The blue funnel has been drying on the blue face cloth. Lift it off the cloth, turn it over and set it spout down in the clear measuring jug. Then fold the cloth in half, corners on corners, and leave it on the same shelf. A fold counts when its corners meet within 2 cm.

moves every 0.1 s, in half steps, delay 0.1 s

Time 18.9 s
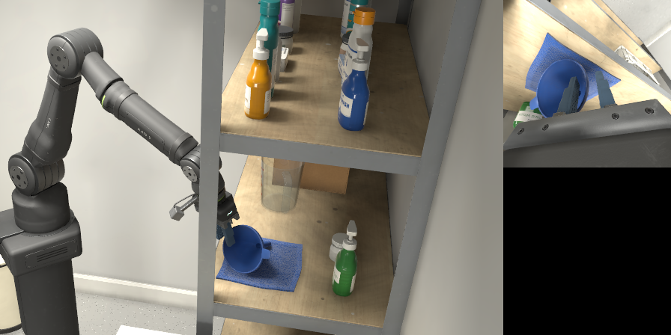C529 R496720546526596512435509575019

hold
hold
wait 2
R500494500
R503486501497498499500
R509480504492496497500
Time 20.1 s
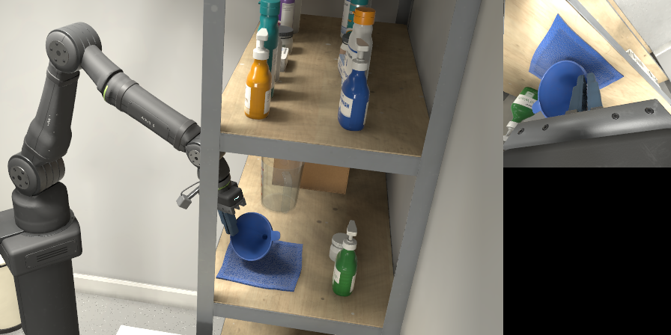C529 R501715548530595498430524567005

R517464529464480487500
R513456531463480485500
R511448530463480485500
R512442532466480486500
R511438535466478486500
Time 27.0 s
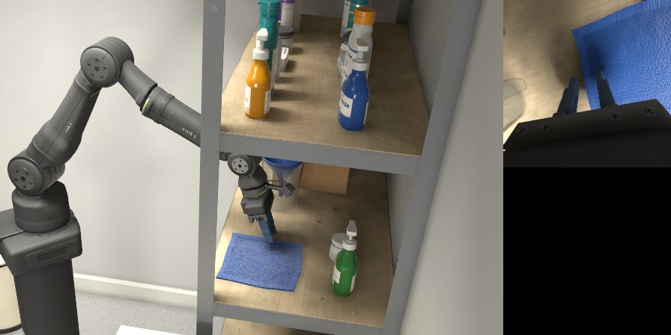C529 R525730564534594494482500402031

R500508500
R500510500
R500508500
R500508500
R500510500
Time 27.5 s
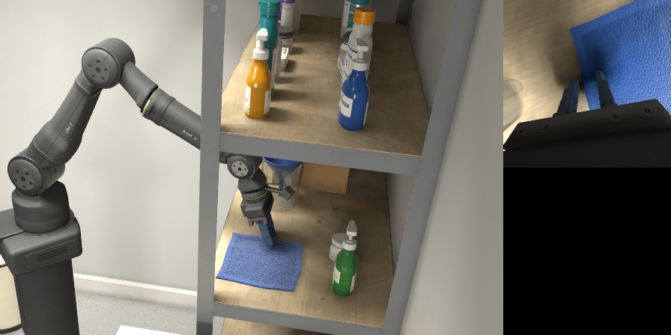C529 R525732564534594494482500402030

R500500500
hold
hold
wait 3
R500500500500500500470
hold
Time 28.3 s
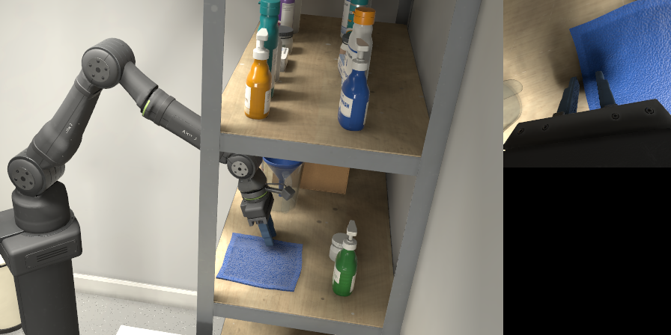C529 R525732564534594494482500402030

hold
R500502500501500502500
hold
hold
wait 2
R501490497
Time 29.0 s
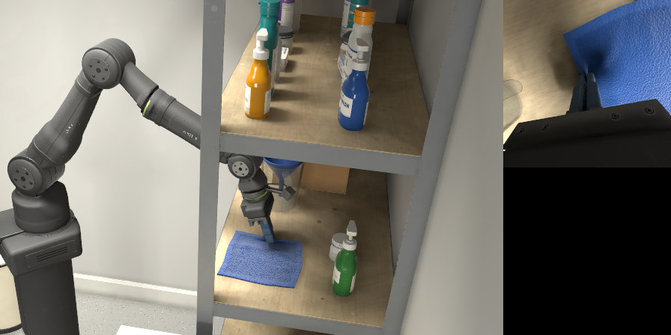C529 R525732564534594494482500402003

R498478492
R497464481497500499500
R495456473496500500500
R492456462494500501500
R490458449494502501500
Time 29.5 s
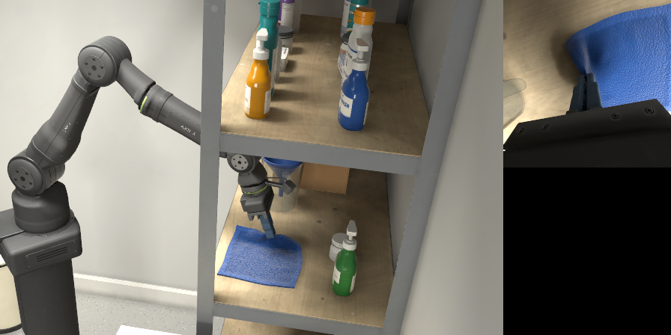C529 R525725561534594493482499402003

R490466440494502501500
R491478437492500502500
R487490430492500502500
R488502432492500502500
R486516433492500502500
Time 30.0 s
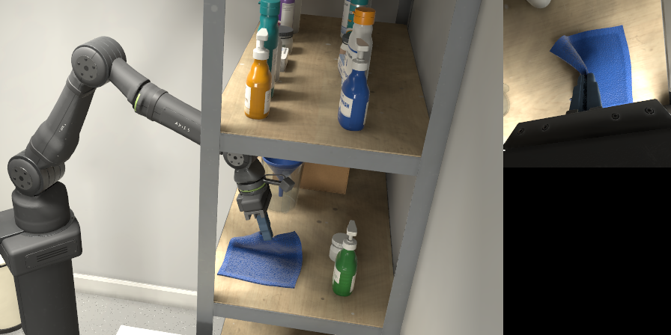C529 R522718545533594487482492402003

R488526441492500502500
R491534451494500501500
R493540463496500500500
R495536476
R497528486498500501500
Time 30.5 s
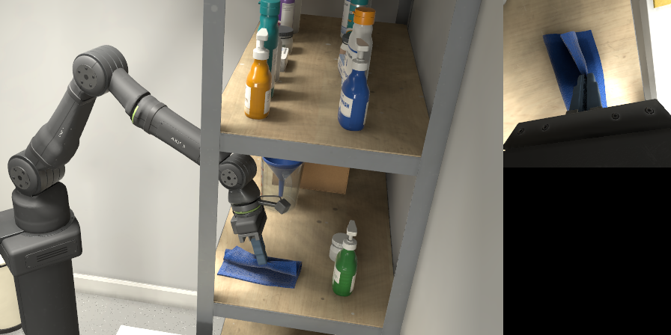C529 R519725530532593482482487402003

R500514496
hold
R498500501
hold
hold
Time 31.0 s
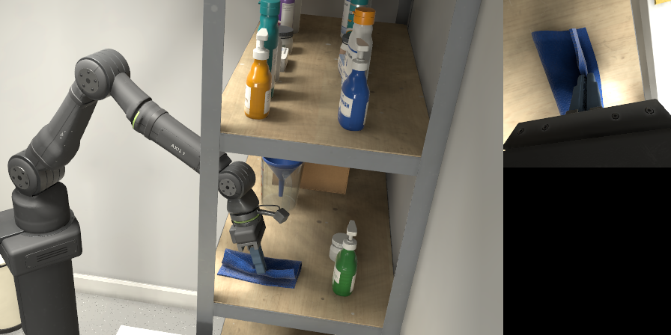C529 R519729528531593481482486403003

hold
hold
hold
hold
hold
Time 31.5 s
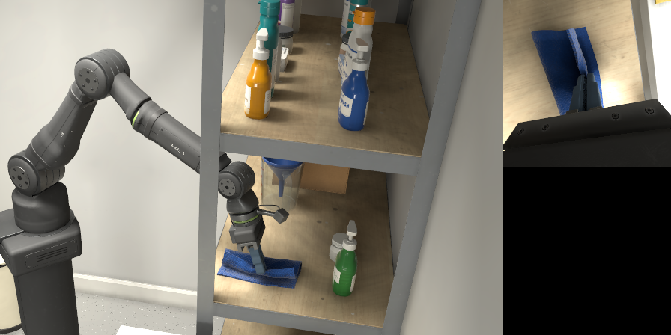C529 R518729528531593481482486403003

hold
hold
R500500500500500500540
R500500500500500500540
R500500500498500501540
R500500500498500501534
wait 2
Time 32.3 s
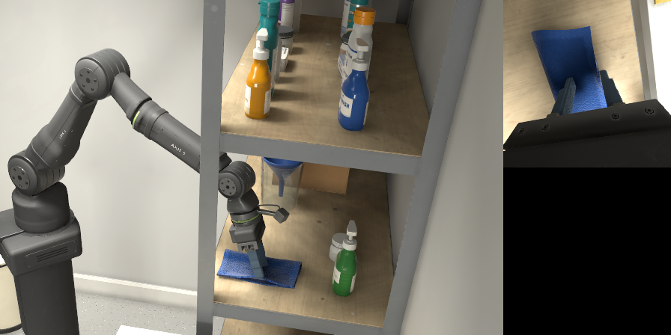C529 R518729528531593481482486403044

R500496500
R500486500
R495474503
R482464513
R463460525503500501500
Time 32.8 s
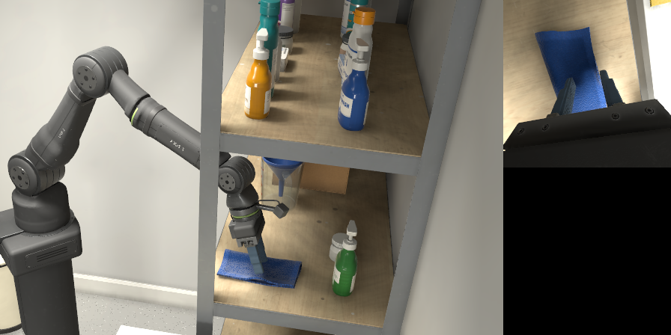C529 R518725529531593481482486403044

R444462539
R429468549504500503500
R419468556
R413470559504500503500
R413474559
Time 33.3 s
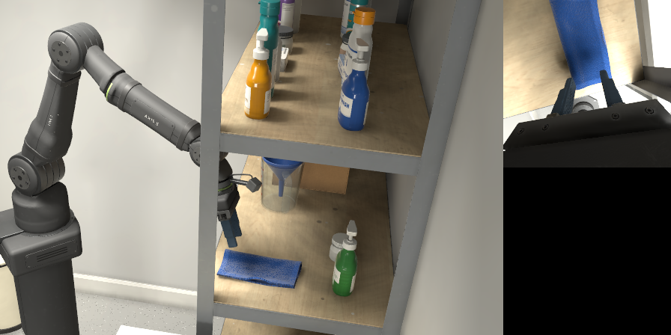C529 R500715541530594483482488402044

R415476558503498501500
R419476556502498499500
R429480549
R448486535
R464490522
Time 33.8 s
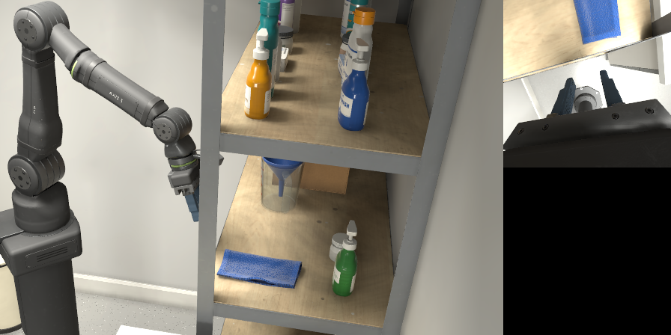C529 R479709556531594484483489402044

R483496511502500499500
hold
hold
hold
hold
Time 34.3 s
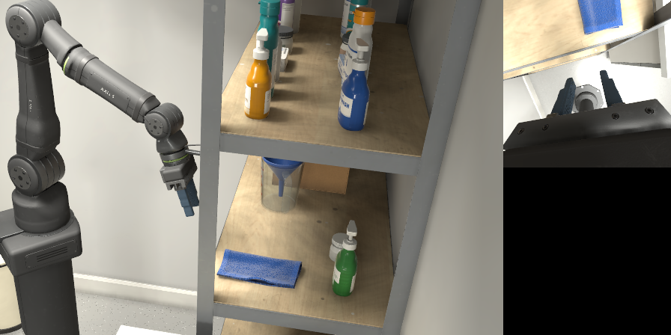C529 R475708558531594485483490402044

hold
hold
hold
hold
hold
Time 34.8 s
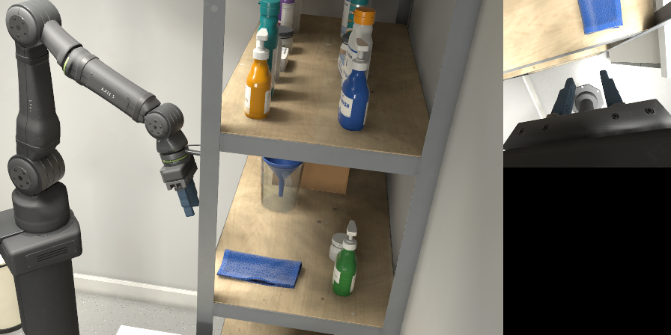C529 R475708558531594485483490402044

done
